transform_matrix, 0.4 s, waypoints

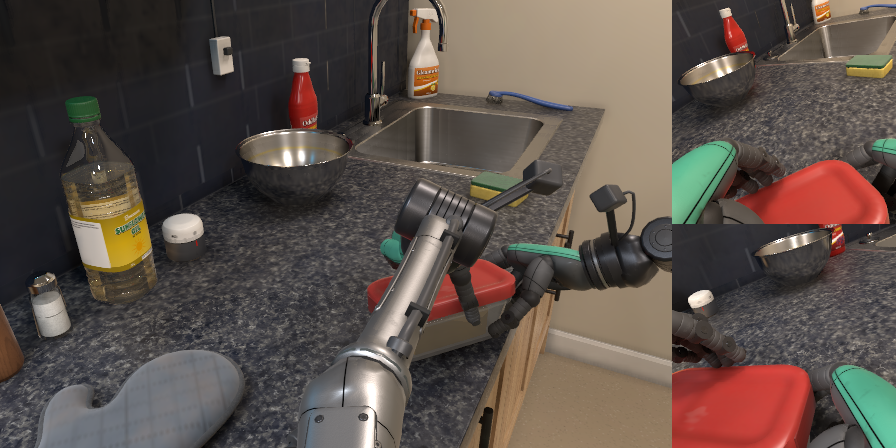R 402 -361 25, 52 59 -62, 75 -66 -1, 69, tips 15 6 125, 23 93 126, 6 89 125, -10 43 56, -22 42 51. L 432 -320 78, -15 -38 -91, -73 66 -16, 94, tips 15 8 124, 21 -101 125, 4 -101 125, -13 -101 122, -28 -99 105. Camera 278 208 429, 45 -77 -45, -87 -49 -3
right matrix: 0.417 0.747 0.518 0.402 0.453 -0.665 0.594 -0.361 0.788 -0.013 -0.615 0.025; gripper: 0.069; thumb: 0.015 0.006 0.125; index: 0.023 0.093 0.126; middle: 0.006 0.089 0.125; ring: -0.010 0.043 0.056; little: -0.022 0.042 0.051
left matrix: -0.664 -0.733 -0.148 0.432 -0.646 0.662 -0.380 -0.320 0.377 -0.156 -0.913 0.078; gripper: 0.094; thumb: 0.015 0.008 0.124; index: 0.021 -0.101 0.125; middle: 0.004 -0.101 0.125; ring: -0.013 -0.101 0.122; little: -0.028 -0.099 0.105

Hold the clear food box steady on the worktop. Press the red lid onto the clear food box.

right matrix: 0.417 0.746 0.519 0.403 0.452 -0.666 0.594 -0.361 0.788 -0.014 -0.615 0.026; gripper: 0.054; thumb: 0.018 0.021 0.124; index: 0.022 0.087 0.127; middle: 0.006 0.081 0.124; little: -0.021 0.041 0.052
left matrix: -0.653 -0.743 -0.150 0.434 -0.661 0.655 -0.366 -0.319 0.370 -0.140 -0.918 0.082; gripper: 0.096; thumb: 0.015 0.016 0.121; index: 0.021 -0.109 0.122; middle: 0.004 -0.110 0.123; ring: -0.013 -0.110 0.120; little: -0.028 -0.108 0.100
